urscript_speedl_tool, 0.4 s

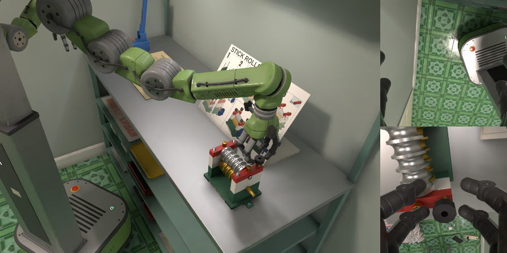R 205 649 666, 1 100 0, 92 -1 40, 37, tips 18 -26 146, 18 27 146, -18 26 147, -18 -26 146. L -585 648 1410, 0 100 0, 63 0 -78, 126, tips 18 74 147, 18 -74 147, -18 -74 147, -18 74 147. Base. Camera 809, 1 63 77, 100 -2 0

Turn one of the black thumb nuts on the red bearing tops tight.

speedl(in_tool([-0.018, -0.035, -0.001, 0.00, 0.00, -2.23]), a=5) # right
rq_move(180) # right
set_thumb([0.000, 0.000, 0.000]) # right
set_index([0.000, 0.000, 0.000]) # right
set_middle([0.000, 0.000, 0.000]) # right
set_ring([0.000, 0.000, 0.000]) # right
speedl(in_tool([0.000, 0.000, 0.000, 0.00, 0.00, 0.00]), a=5) # left
rq_move(0) # left
set_thumb([0.000, 0.000, 0.000]) # left
set_index([0.000, 0.000, 0.000]) # left
set_middle([0.000, 0.000, 0.000]) # left
set_ring([0.000, 0.000, 0.000]) # left
set_base([0.000, 0.000, 0.000])
